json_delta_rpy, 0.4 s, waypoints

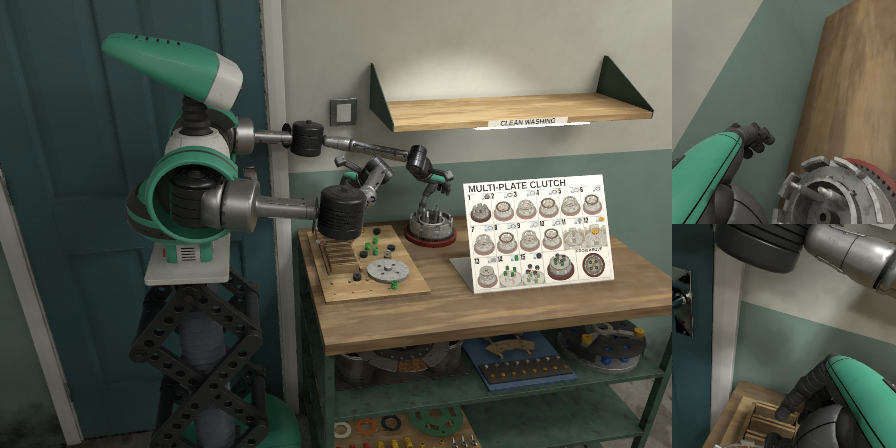R 384 177 178, -41 20 -89, 8 98 18, 4, tips 15 33 124, 15 61 126, 7 44 74, -10 41 66, -22 39 60. L 709 253 117, 2 14 -99, -78 -62 -10, 96, tips 15 29 112, 21 -123 113, 4 -123 114, -13 -124 110, -29 -119 91. Base. Camera 143 -1204 801, 15 88 -44, 99 -17 0

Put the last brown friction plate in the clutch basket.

{"right": {"position": {"x": 0.1, "y": -0.2, "z": -47.2}, "rotation": {"roll": 0.2, "pitch": -0.1, "yaw": 0.4}, "grip": 0.05, "thumb": {"thumb_x": 0.0, "thumb_y": 0.3, "thumb_z": 0.0}, "index": {"index_x": -0.1, "index_y": 0.0, "index_z": 0.0}, "middle": {"middle_x": 0.0, "middle_y": -0.1, "middle_z": 0.0}, "ring": {"ring_x": 0.0, "ring_y": 0.1, "ring_z": 0.2}, "little": {"little_x": 0.3, "little_y": 0.0, "little_z": 0.0}}, "left": {"position": {"x": 0.0, "y": -0.5, "z": 0.0}, "thumb": {"thumb_x": -0.8, "thumb_y": 0.6, "thumb_z": 0.3}, "index": {"index_x": -0.1, "index_y": 0.5, "index_z": -0.3}, "middle": {"middle_x": 0.0, "middle_y": 0.0, "middle_z": -0.1}, "ring": {"ring_x": 0.1, "ring_y": 0.0, "ring_z": -0.1}, "little": {"little_x": -0.4, "little_y": -1.1, "little_z": -1.1}}}
